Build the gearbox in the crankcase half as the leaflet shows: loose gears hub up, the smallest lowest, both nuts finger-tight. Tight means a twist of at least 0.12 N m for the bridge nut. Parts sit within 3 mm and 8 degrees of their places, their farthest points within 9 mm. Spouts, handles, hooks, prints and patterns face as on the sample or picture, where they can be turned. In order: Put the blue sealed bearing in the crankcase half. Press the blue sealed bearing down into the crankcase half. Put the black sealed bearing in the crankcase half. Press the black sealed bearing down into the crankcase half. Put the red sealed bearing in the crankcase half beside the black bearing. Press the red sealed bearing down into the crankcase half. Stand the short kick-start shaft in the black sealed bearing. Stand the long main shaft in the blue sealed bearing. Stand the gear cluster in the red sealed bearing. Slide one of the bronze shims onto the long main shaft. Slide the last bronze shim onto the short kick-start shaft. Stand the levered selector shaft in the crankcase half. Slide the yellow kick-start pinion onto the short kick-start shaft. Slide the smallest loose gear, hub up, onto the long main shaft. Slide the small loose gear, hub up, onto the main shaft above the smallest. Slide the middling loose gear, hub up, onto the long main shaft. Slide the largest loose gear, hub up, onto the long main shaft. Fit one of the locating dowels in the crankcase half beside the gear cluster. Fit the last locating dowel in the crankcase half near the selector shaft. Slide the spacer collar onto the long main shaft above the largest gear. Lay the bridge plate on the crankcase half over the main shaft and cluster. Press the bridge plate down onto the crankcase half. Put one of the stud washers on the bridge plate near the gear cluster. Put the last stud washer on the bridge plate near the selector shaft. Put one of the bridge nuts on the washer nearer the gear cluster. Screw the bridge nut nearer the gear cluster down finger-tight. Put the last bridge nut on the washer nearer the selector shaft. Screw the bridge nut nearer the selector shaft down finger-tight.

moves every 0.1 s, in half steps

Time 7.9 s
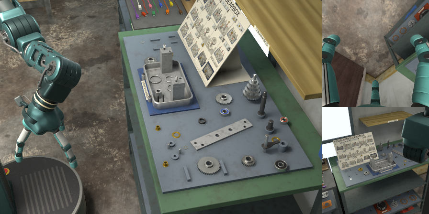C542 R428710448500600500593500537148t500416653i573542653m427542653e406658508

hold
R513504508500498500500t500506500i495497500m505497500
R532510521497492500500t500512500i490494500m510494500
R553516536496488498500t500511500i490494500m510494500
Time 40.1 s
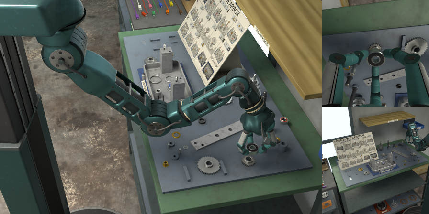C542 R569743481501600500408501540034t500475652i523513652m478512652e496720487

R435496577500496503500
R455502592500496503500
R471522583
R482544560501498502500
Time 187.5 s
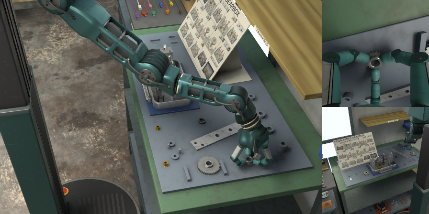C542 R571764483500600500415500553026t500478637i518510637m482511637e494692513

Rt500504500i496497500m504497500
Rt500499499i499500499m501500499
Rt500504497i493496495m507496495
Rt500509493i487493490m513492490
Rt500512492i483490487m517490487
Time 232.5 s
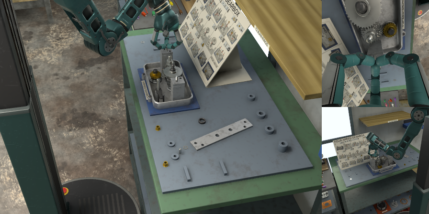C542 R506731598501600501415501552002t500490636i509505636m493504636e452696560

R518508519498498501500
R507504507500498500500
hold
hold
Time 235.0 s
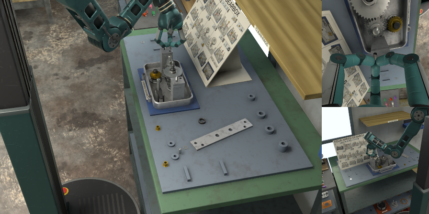C542 R509732602500600502414499551002t500490636i509505636m493504636e454695562

R500510500
R500510500
R500508500
R500508500
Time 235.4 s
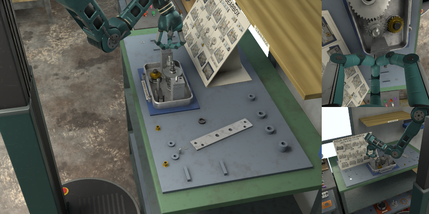C542 R509734602500600502414499551002t500490636i509505636m493504636e453695562

hold
hold
hold
R500506500
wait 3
R500504500
R500502500t500519482i478486477m521487478
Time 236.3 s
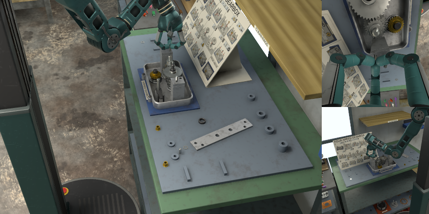C542 R509734602500600502414499551002t500490636i509505636m493504636e453695562

Ri478486477m521487478
R498502501i478486477m521487478
Rt500519481i478486477m521487478
R500504500i478486477m521487478
Ri478486477m521487478
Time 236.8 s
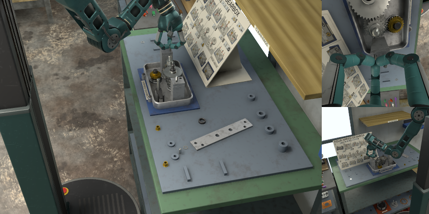C542 R509734602500600502414499551002t500490636i509505636m493504636e453695562

R499506498i478486477m521487478
Ri478486477m521487478
Ri478486477m521487478
Ri478486477m521487478
Ri478486477m521487478
Ri478486477m521487478
R500502500i478486477m521487478
R500496503i478486477m521487478
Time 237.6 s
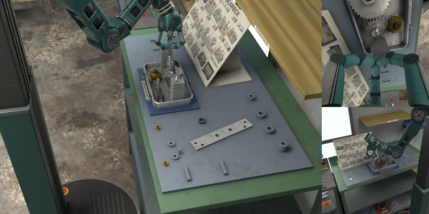C542 R509734602500600502414499550002t500490636i509505636m493504636e453695562

Ri478486477m521487478
Ri478486477m521487478
R500500500i478486477m521487478
R500504500i478486477m521487478
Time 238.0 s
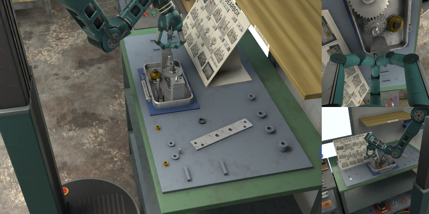C542 R509734602500600502414499550002t500490636i509505636m493504636e453695562

R500506497i478486477m521487478
R499508498i478486477m521487478
Ri478486477m521487478
Ri478486477m521487478
Ri478486477m521487478
Ri478486477m521487478
R500506500i478486477m521487478
R500502500i478486477m521487478
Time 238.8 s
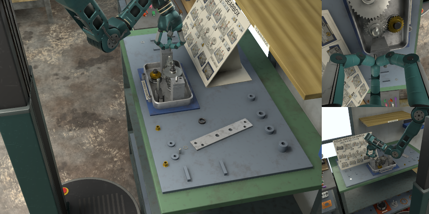C542 R509734602500600502414499550002t500490636i509505636m493504636e453695562

R501496502i478486477m521487478
Ri478486477m521487478
Ri478486477m521487478
R500500500i478485477m521487478
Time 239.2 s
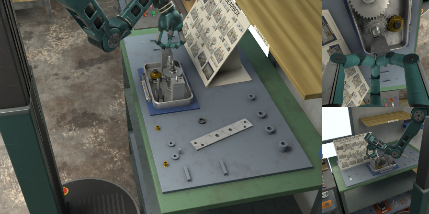C542 R509733602500600502414499551002t500490636i509505636m493504636e453695562

R499504498i479485477m521487478
R499508498t500519480i479485477m521487478
R499508498i479485477m521487478
R500510500i479485478m521487479
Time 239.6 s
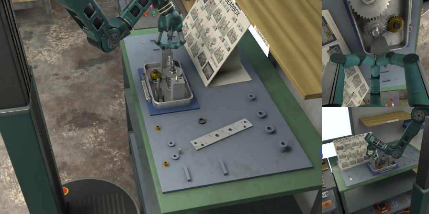C542 R509734602500600502414499550002t500490636i509505636m493504636e453695562

R500514500i479485478m521487479
Ri479485478m521487479
Rt500519481i479485478m521487479
Ri479485478m521487479
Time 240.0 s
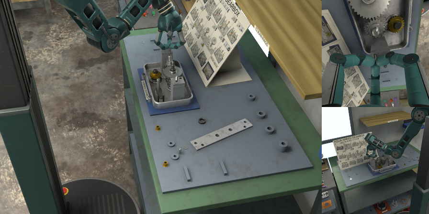C542 R509734602500600502414499550003t500490636i509505636m493504636e453695562

Ri479485478m521487479
R499514498i479485478m521487479
R499516498i479485478m521487479
R498520497i479485478m521487479
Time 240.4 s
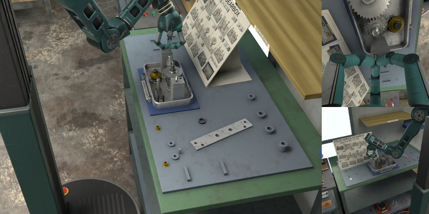C542 R509734602501600502414499550003t500490636i509505636m493504636e453695562

R498522497i479485478m521487479
R498524497t500518485i477487477m523487476
R498526497
R498528497
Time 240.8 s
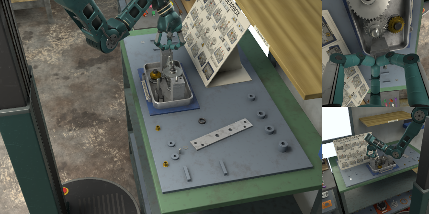C542 R509735602501600502414500550003t500490636i509505636m493504635e453696561

hold
hold
R498530497
R498536497
R495540496
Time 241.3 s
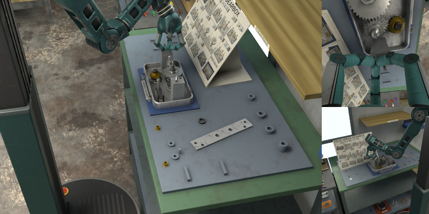C542 R509736602501600503414500551003t500489636i509505635m493504635e453696561

R494544495
R494540495
hold
R496522498
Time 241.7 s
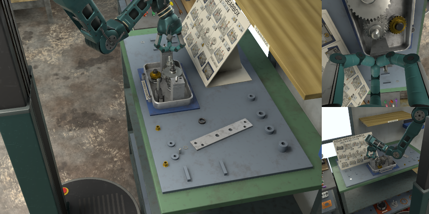C542 R509737602502600503414500551003t500489635i509505635m493504635e452696561

R500508500
R500506500
R500506500
hold
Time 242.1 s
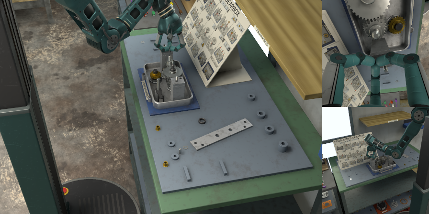C542 R509737602500600502414499551003t500490636i509505636m493504635e453696561

R500506500
Rt500514489i482489483m518490483
R500504500t500505496i493496495m507496495
Rt500499500i500500501m500500501
R500502500t500498500i501501500m499501500
R500500500t500498500i502501500m498501500
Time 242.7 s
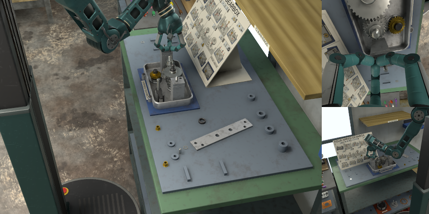C542 R509736602500600502414499550004t500488636i509505636m493504636e453696561

R500500500t500497500i503502500m497502500
R500498500t500496500i504502500m496502500
Rt500497500m495503500
hold
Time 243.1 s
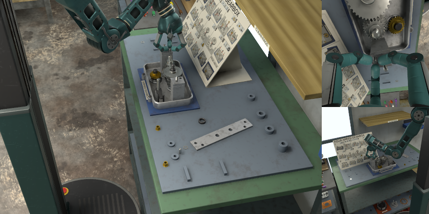C542 R509736602500600502414499550013t500484636i513508636m488507635e453696561

Ri501501501m497502501
hold
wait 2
R499486491t500494500i505503500m495503500
R498472480
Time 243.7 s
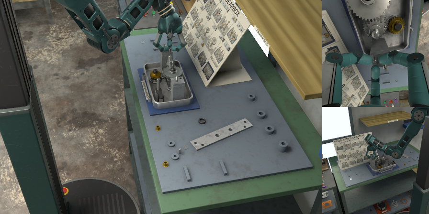C542 R509736602500600502414499550015t500484636i514508637m486508636e453696561

R494474465500502500500
R492484451
R490490438500502500500
R487492428500502500500
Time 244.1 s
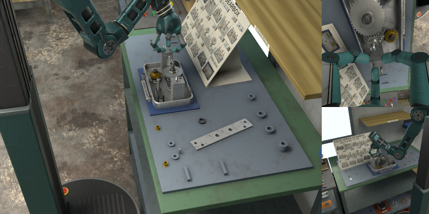C542 R508731593500600502414499551026t500478636i519511637m482511636e450698555

R487494413500504500500
R485498400498504501500
R484500393498504501500
R487500393497506500500
